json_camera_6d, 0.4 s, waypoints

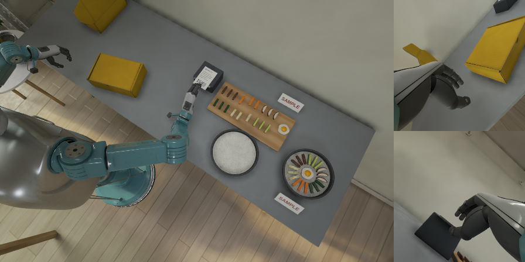R 1 -211 1075, 44 -67 60, 15 -61 -78, 29, tips 15 25 124, 21 69 125, 4 69 125. L -668 -349 1080, 8 22 97, -66 75 -11, 35, tips 15 -22 124, 21 -72 126, 4 -72 125. Base. Camera 1066, -5 -26 -96
{"right": {"position": [0.001, -0.211, 1.075], "rotation": [-0.885, -0.435, 0.165, 0.153, -0.607, -0.780], "gripper": 0.029, "thumb": [0.015, 0.025, 0.124], "index": [0.021, 0.069, 0.125], "middle": [0.004, 0.069, 0.125]}, "left": {"position": [-0.668, -0.349, 1.080], "rotation": [0.750, 0.630, -0.203, -0.657, 0.745, -0.115], "gripper": 0.035, "thumb": [0.015, -0.022, 0.124], "index": [0.021, -0.072, 0.126], "middle": [0.004, -0.072, 0.125]}, "base": [0.000, 0.000, 0.000]}

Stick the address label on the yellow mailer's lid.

{"right": {"position": [0.017, -0.235, 1.090], "rotation": [-0.882, -0.441, 0.169, 0.156, -0.610, -0.777], "gripper": 0.029, "thumb": [0.015, 0.024, 0.124], "index": [0.021, 0.069, 0.125], "middle": [0.004, 0.070, 0.125]}, "left": {"position": [-0.668, -0.349, 1.080], "rotation": [0.739, 0.640, -0.210, -0.669, 0.735, -0.112], "gripper": 0.034, "thumb": [0.015, -0.022, 0.125], "index": [0.021, -0.072, 0.126], "middle": [0.004, -0.072, 0.125]}, "base": [0.000, 0.000, 0.000]}
